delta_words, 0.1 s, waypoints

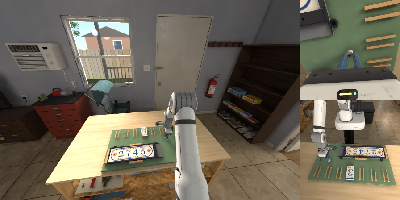R 145 705 616, 0 100 -1, -5 1 100, 18. Camera 749, 0 48 88, 100 0 0

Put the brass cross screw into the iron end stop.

R right 0 tipaway 0 close 10
